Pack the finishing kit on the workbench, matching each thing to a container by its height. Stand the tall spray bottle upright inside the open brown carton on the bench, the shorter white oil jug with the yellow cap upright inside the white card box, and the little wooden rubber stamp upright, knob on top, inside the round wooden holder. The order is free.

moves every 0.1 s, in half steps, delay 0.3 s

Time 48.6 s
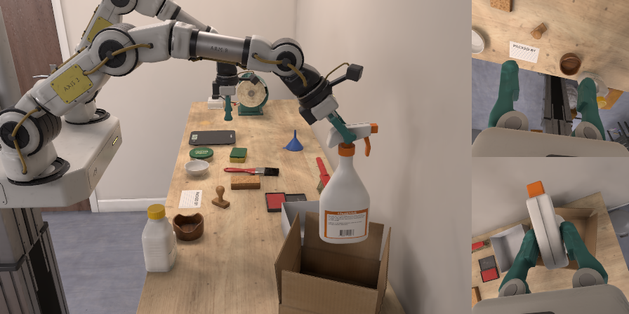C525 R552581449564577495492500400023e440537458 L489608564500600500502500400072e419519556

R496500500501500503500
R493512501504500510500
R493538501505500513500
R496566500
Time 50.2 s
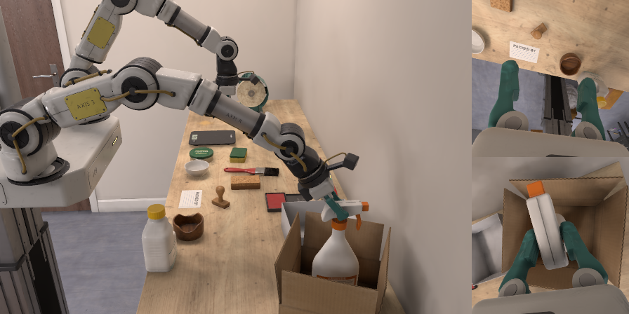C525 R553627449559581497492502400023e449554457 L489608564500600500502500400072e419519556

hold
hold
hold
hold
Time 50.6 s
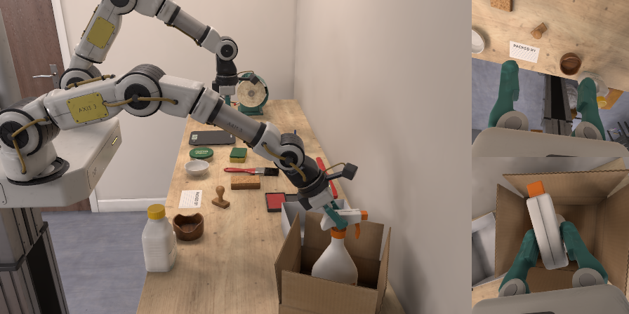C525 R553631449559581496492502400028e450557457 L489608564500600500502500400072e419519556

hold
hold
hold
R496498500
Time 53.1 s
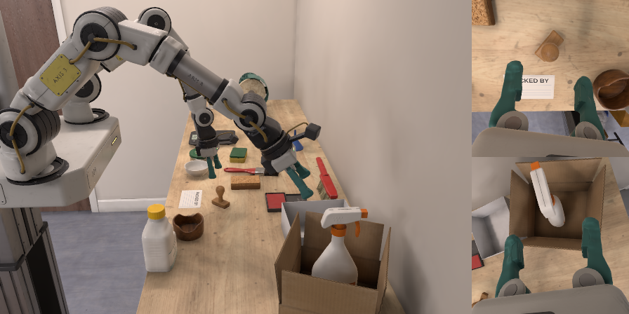C525 R533610451559581496492502400072e434530458 L477662573517598496479500402063e436539573

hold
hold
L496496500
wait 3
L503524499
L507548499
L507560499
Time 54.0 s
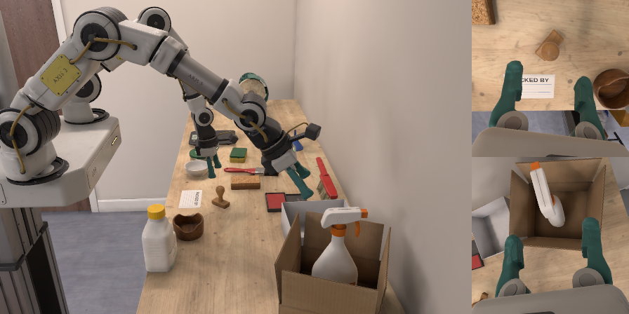C525 R533610451559581496492502400072e434530458 L476662574517598496479500402063e436539573

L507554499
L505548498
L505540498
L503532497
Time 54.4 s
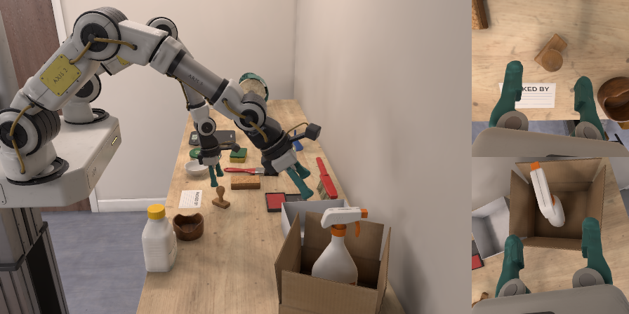C525 R533610451559581496492502400072e434530458 L478672573517599496479499402063e440546574

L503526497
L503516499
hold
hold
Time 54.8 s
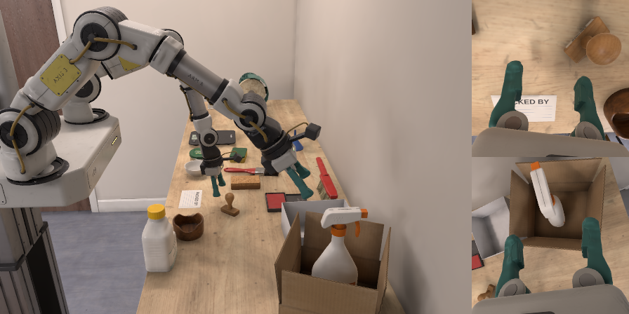C525 R533610451559581496492502400072e434529458 L479680573517598496479499402063e444554574

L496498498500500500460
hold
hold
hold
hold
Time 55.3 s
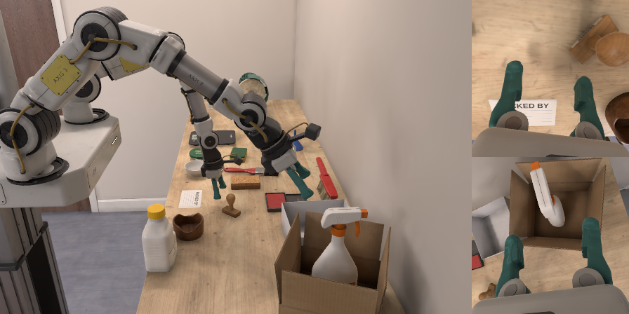C525 R533610451559581496492502400072e434530458 L480682573517598496479500402063e445557574

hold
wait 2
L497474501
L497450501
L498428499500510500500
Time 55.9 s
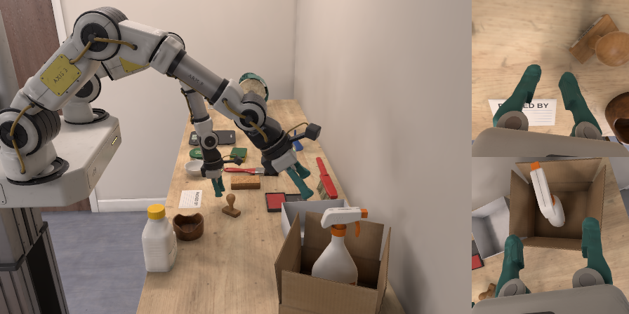C525 R533610451559581496492502400072e434530458 L480682573517599496479500402023e445557574

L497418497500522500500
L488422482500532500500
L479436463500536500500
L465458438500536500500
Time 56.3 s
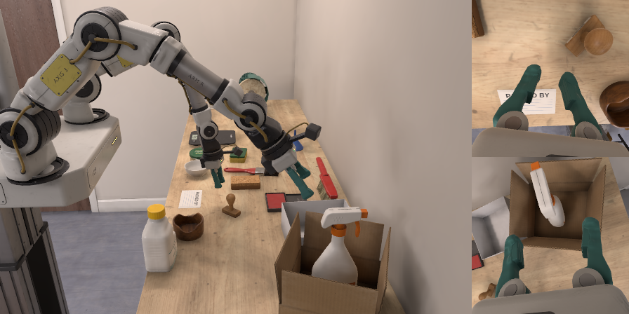C525 R533610451559581496492502400072e434530458 L480671573517598495475500403023e442549574

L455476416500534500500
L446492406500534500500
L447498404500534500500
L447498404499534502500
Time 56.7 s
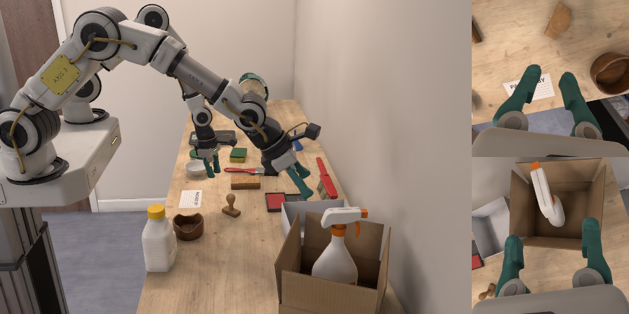C525 R533610451559581496492502400072e434530458 L475660564516598492452500412023e435537572

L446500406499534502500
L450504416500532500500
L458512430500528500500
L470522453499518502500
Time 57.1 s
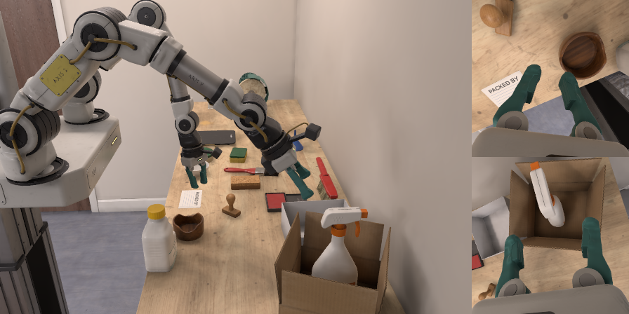C525 R533610451559581496492502400072e434530458 L464659544513598488432500426023e435533561

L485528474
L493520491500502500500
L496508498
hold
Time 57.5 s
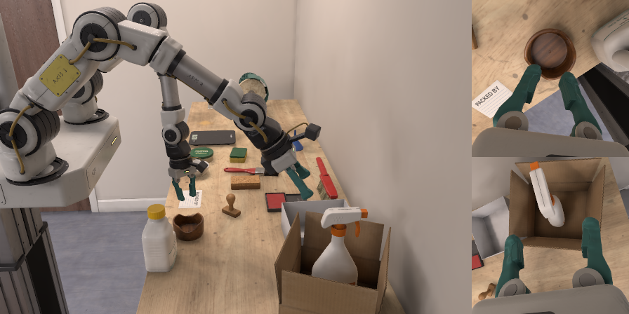C525 R533610450559581496492502400072e434530458 L456663531510599487421500439023e437534550

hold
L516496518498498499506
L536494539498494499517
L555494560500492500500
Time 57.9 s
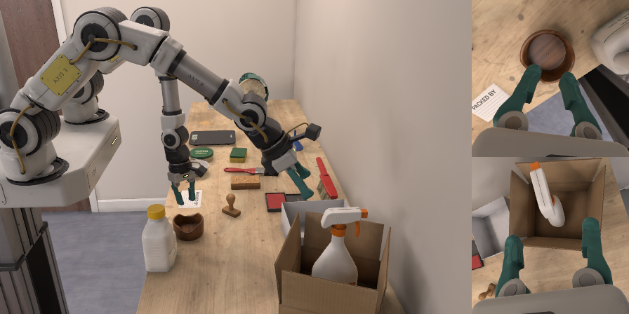C525 R533610451559581496492502400072e434530458 L456665531510599487421500439023e438537548

L568494572500492500528
L575492579500490500500
L575490579500490500509
L569490572500490500500
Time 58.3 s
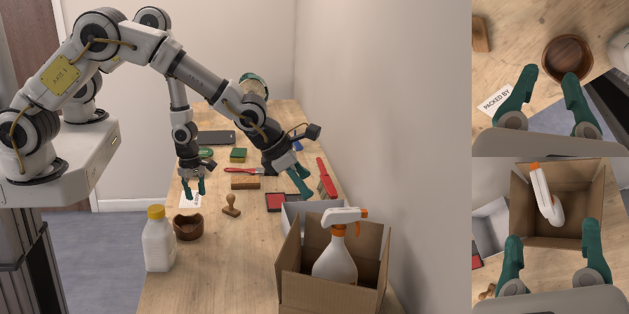C525 R533610450559581496492502400072e434530458 L465664539511598487423500436039e439537555

L560492564501492498504
L546494550501494498500
L533496535501494498500
L516496518
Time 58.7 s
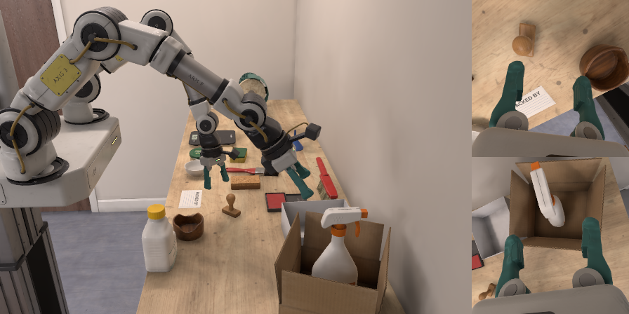C525 R533610451559581496492502400072e434530458 L479663553511599487427499431060e439541569

hold
L498498499
hold
L499502497
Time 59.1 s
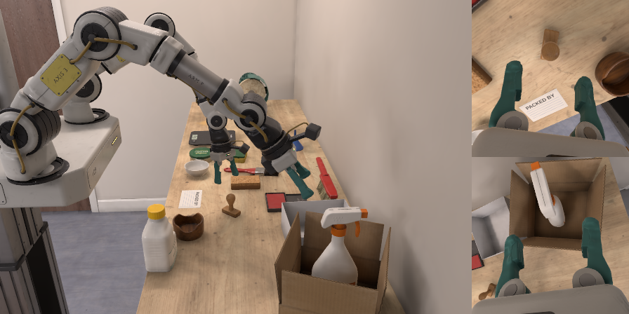C525 R533610451559581496492502400072e434530458 L487662561512598488430500428064e439544574

L502522496
L505546493
L506558492
L506556492
L505548493500500500500
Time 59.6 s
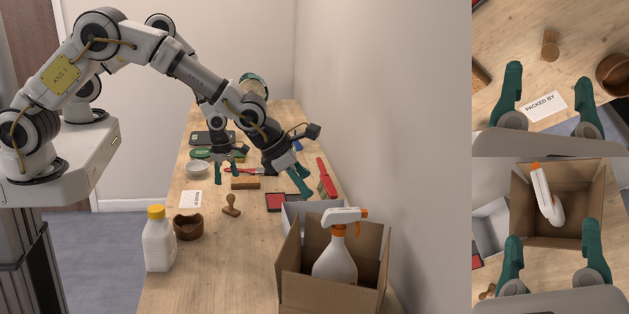C525 R533610451559581496492502400072e434530458 L487664560513598488430500429064e440545573

L502540494
L500532494
L500528496
L501516498
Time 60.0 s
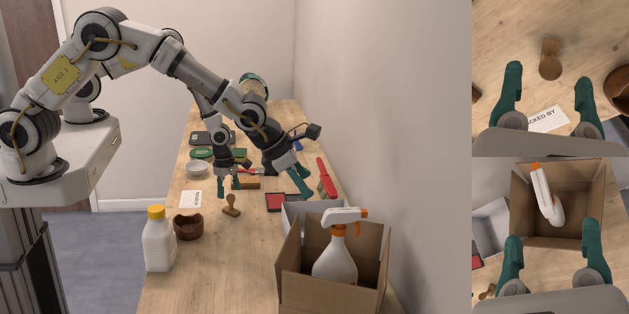C525 R533610451559581496492502400072e434530458 L489676559512598488430500429064e445555572

hold
hold
L496498498500500500460
L498498499500500500460
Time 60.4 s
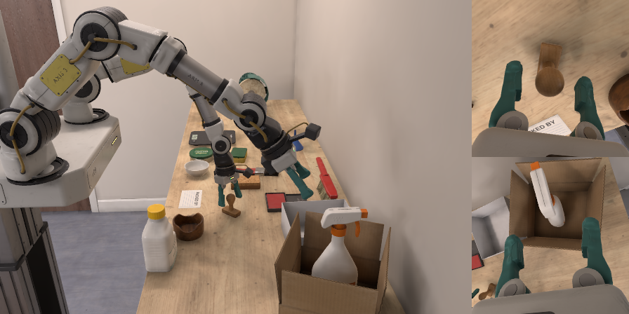C525 R533610451559581496492502400072e434529458 L489682558512599488430500429064e447561572

L498498499500500500460
L497498501500500500460
hold
hold
L498498499
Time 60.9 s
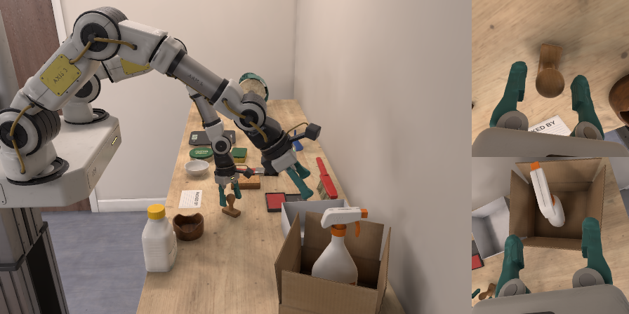C525 R533610451559581496492502400072e434529458 L489682558512599488430500429043e447561571

L498498499501500498494
hold
hold
L498474499
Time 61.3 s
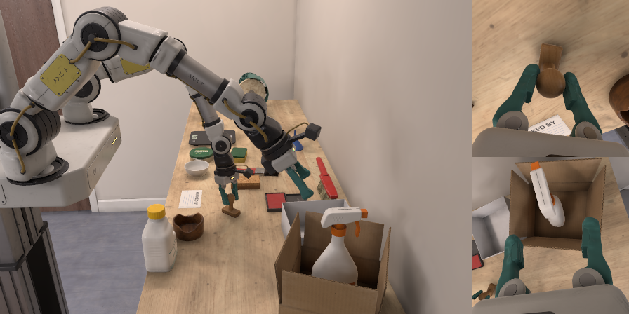C525 R533610451559581496492502400072e434529458 L489682558512599488430500429026e447561571

L498448499
L498424499500502500500
L493414495499506502500
L472416478499508502500
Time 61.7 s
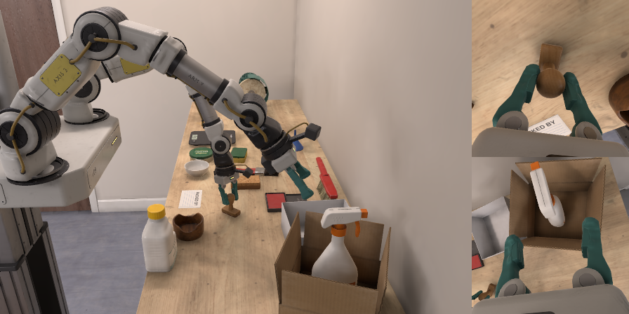C525 R533610451559581496492502400072e434530458 L489680558513598488430500429026e446559571

L448432459499510502500
L428460439500510500500
L416484430500508500500
L414496427499508502500
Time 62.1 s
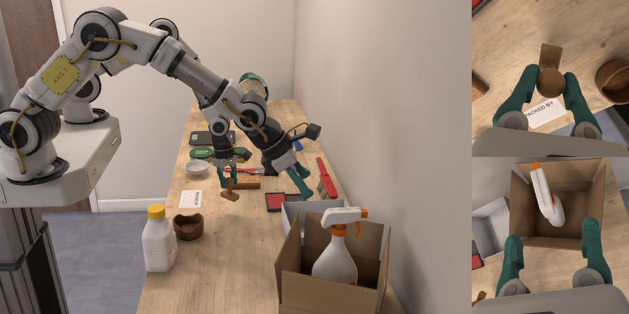C525 R533610451559581496492502400072e434529458 L488666557512598488428500430026e441545571

L415500428499508502500
L421504434500508500500
L429510442500506500500
L449522461
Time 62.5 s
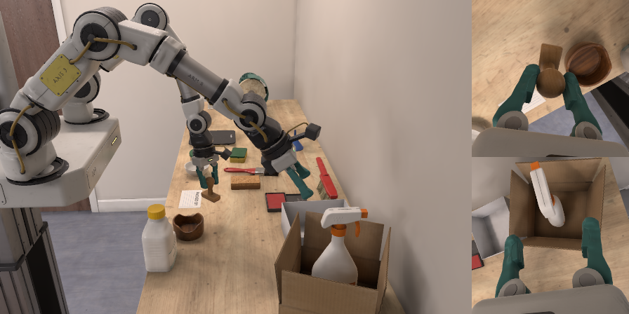C525 R533610451559581496492502400072e434530458 L471659543512598487424500435026e437536562

L472530479499502502500
L488522493
hold
L497500501
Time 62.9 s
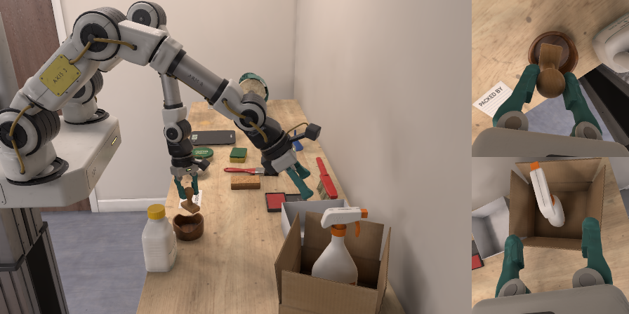C525 R533610450559581496492502400072e434530458 L458661532511598487421500438026e436534550

hold
L497502501
L497524501
L500548500
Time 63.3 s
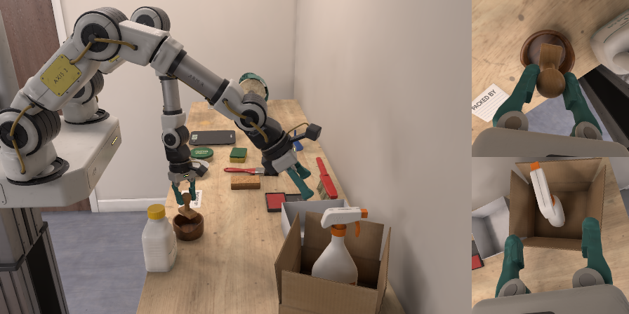C525 R533610451559581496492502400072e434530458 L456665531510599486421499439026e438537548

L500558500
L497552501
L497540501
L497528501501500498518
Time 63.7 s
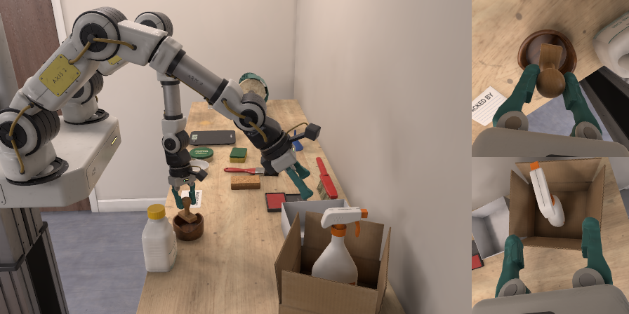C525 R533610450559581496492502400072e434530458 L456670531510599486421499439026e441541547

L497514501
hold
hold
hold
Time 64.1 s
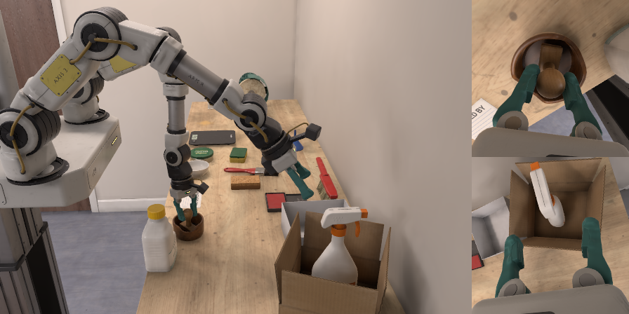C525 R533610451559581496492502400072e434530458 L456679531510599486421500439026e446550546

hold
hold
hold
L495474502
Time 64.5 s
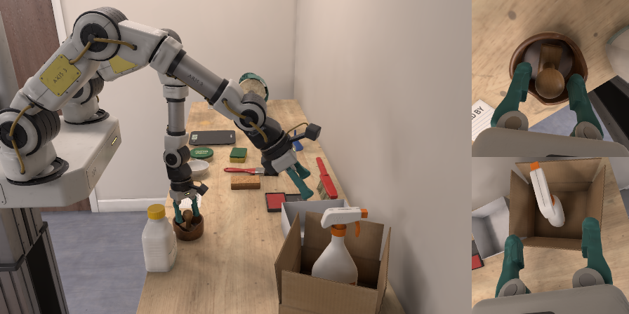C525 R533610450559581496492502400072e434530458 L456680531511599486421500439044e446551545

L491446505
L487420505
L482412501496504498504
L482428492488512497500
L483452484478520495508
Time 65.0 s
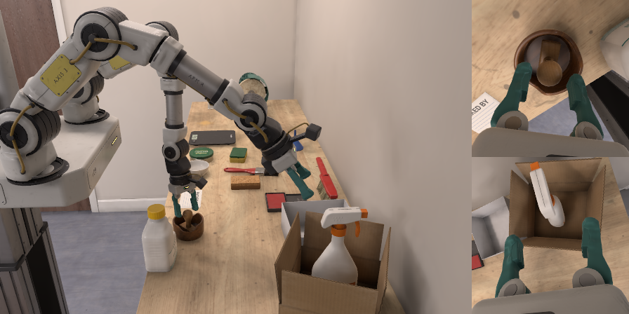C525 R533610450559581496492502400072e434530458 L456675531511598486421500439044e444546546

L483466478473524493500
L483470473472526490504
L481470468472528490500
L479470467472528490504
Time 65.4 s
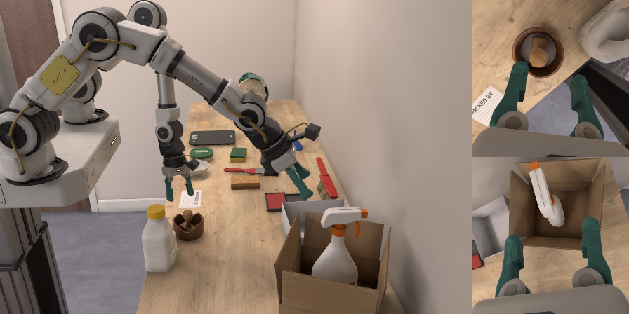C525 R533610450559581497492502400072e434530458 L452660530511597478417498445052e436534556

L479470467472526490500
L479470467471526492504
L480470466471526492500
L479470467472526490504
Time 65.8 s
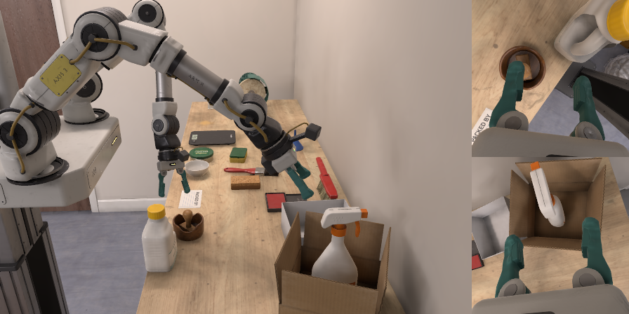C525 R533610451559581496492502400072e434530458 L449654523511589456407494465060e433535574

L479468467472526490500
L479468467473526491503
L481472473475522492500e463576567
L484476476479520493500
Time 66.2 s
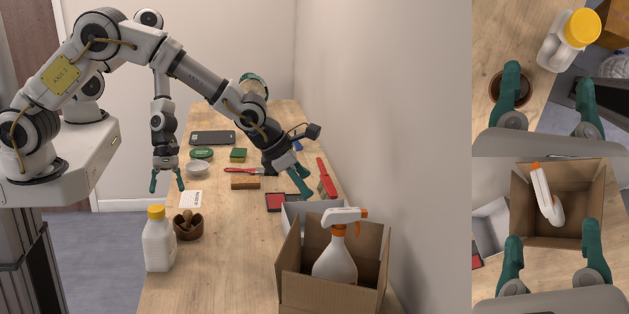C525 R533610451559581496492502400072e434530458 L445649517507580440402494481068e428544592

L488482482483514495500
L491488485488510497500
L493492491494506498500
L495496496498502499500
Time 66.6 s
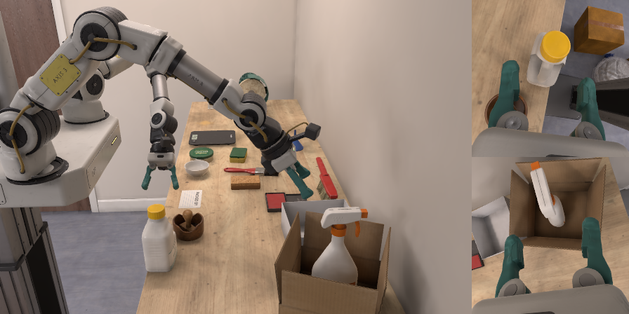C525 R533610451559581496492502400072e434530458 L441642511499567426400499500071e421558606

hold
hold
L497516481
L497532462
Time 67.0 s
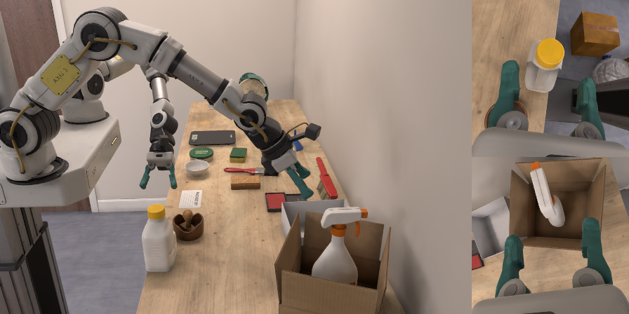C525 R533610451559581496492502400072e434530458 L441641510498564424400500503071e418563609

L498538454
L498534454
L497530460
L496526468
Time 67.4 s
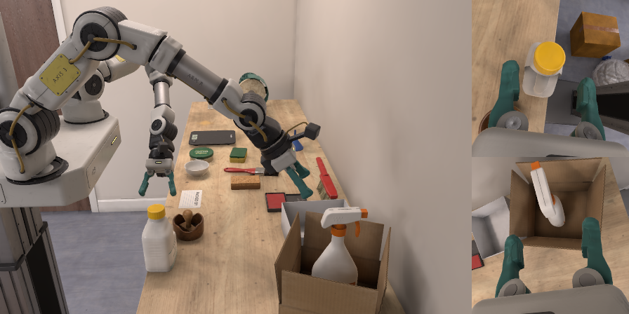C525 R533610451559581496492502400072e434530458 L440646505497564423400500503071e424564605

L496522474
L497518477
L497510486
hold
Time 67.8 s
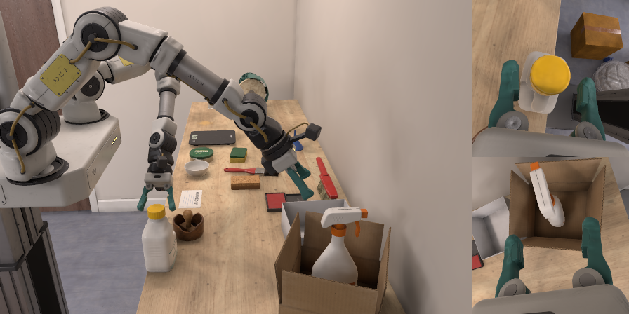C525 R533610450559581496492502400072e434530458 L440652497497564423400500503071e435566595

hold
L497498501500500500460
L497498501500500500460
L498498499500500500460
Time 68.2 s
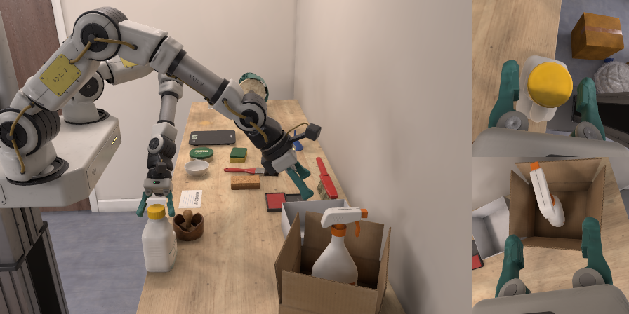C525 R533610450559581496492502400072e434530458 L440654494498564423400500503071e439566590

hold
hold
L497500501500500500460
L497500501500500500490
L497500501500500500490
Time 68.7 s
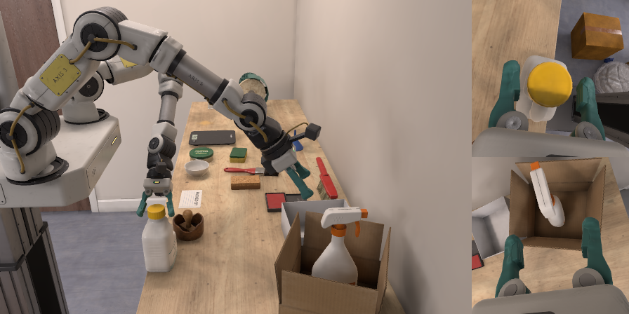C525 R533610451559581496492502400072e434530458 L440654494497564423400500503069e439566590

L497500501500500500490
hold
hold
hold
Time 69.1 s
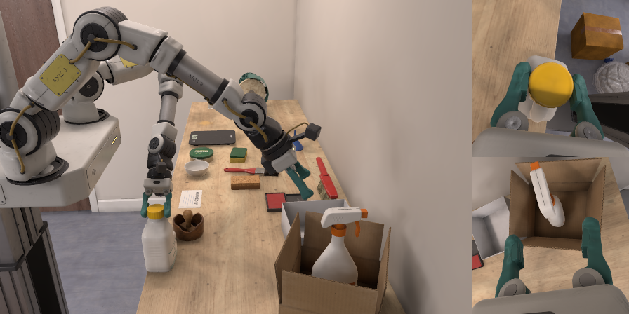C525 R533610451559581496492502400072e434530458 L440654494497564423400500503045e439566590

hold
L497476501
L497448501501498498500
L500422500501488498500
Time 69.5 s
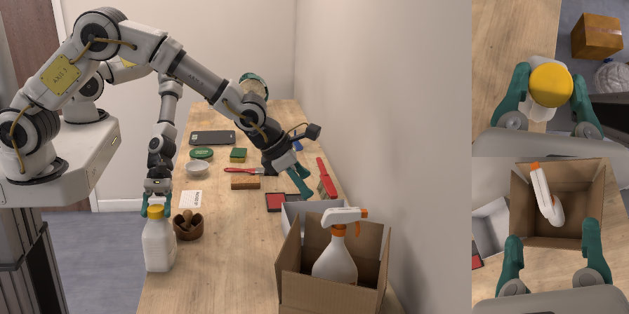C525 R533610451559581496492502400072e434530458 L440654494497564423400499503045e439567591

L506410500498476499500
L527416503498468499500
L555428508498464499500
L585450514498462499500
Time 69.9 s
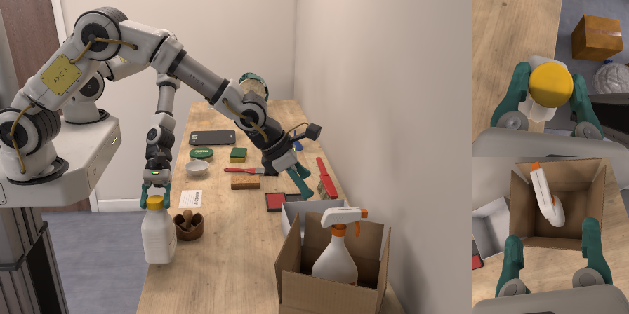C525 R533610451559581496492502400072e434530458 L440645495500565424400500499045e436556590

L605468518498464499500
L613478521498466499500
L613480521500464500500
L612482523501464498500
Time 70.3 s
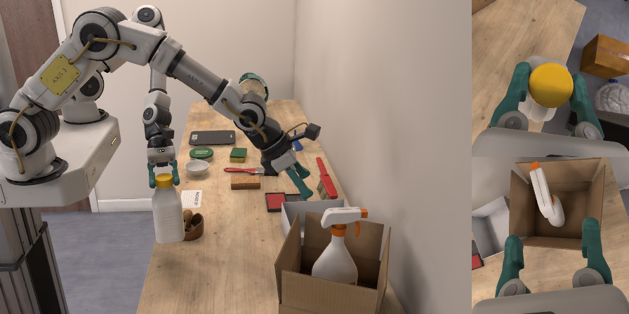C525 R533610450559581496492502400072e434530458 L451631496519565426403500475045e429541588

L612484523501464498500
L612486523501464498500
L612486523501464498500
L612488523501464498500
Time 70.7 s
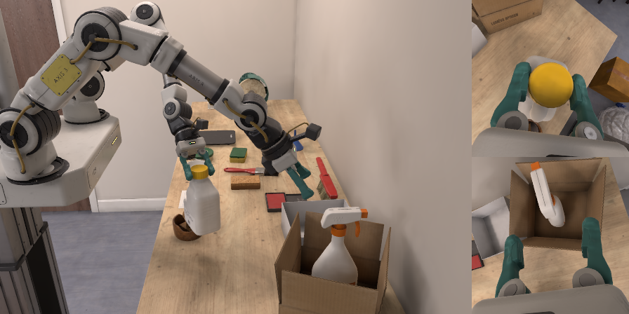C525 R533610451559581496492502400072e434530458 L475627500536564433412499452045e430538584

L614490524501464498500
L611492525501464498500
L611492525501464498500
L611494525502462501500
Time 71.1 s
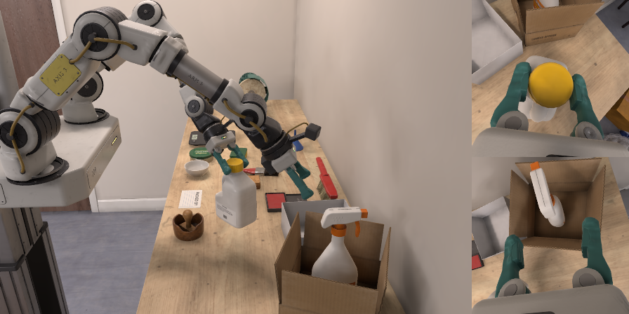C525 R533610451559581496492502400072e434529458 L499625505552564444427499432045e433537576

L611496525502464501500
L611496525501464498500
L610498527501464498500
L602498525503466499500
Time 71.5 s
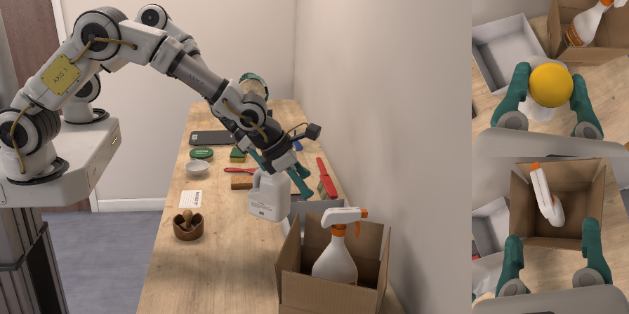C525 R533610451559581496492502400072e434529458 L522624509564565458446499416045e439539563

L591500521503470497500
L564508514502478496500
L536518507502486496500
L513516505
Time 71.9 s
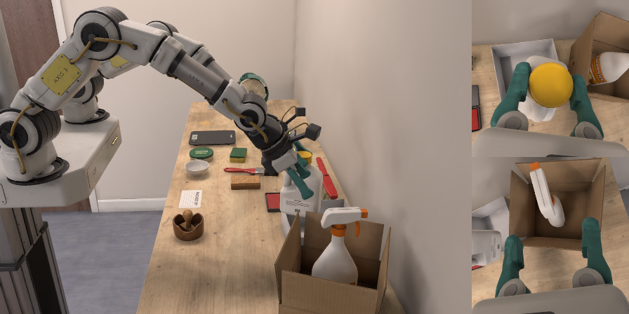C525 R533610450559581496492502400072e434529458 L546625514572565475468499405045e445548546

hold
hold
hold
hold
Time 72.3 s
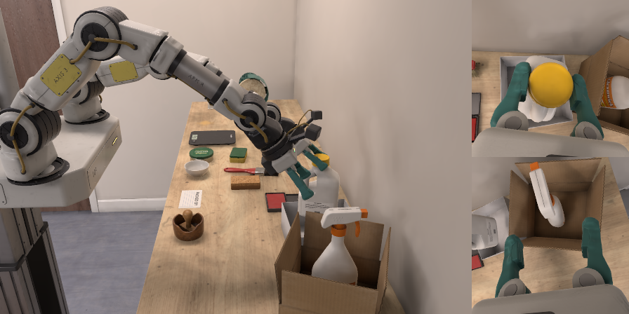C525 R533610450559581496492502400072e434529458 L556628516575564484479499402045e447559537

hold
hold
L496496505
hold
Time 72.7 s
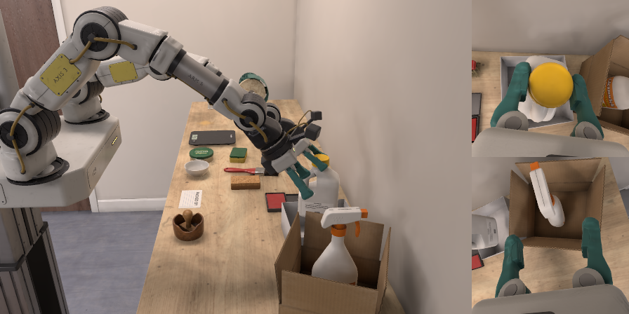C525 R533610450559581496492502400072e434529458 L556628516575564484479500402045e447559537

hold
hold
L496526500
L497556501
